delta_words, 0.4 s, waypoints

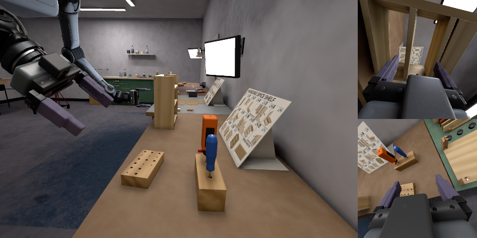R -172 89 341, 71 69 9, -17 30 -94, 94. L -197 198 1161, 100 0 -6, 0 -100 0, 94. Base. Camera 1227, 1 28 96, 100 -2 0

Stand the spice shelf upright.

R away 1 tipaway 0 L left 2 down 1 near 1 tipaway 0 B500500500
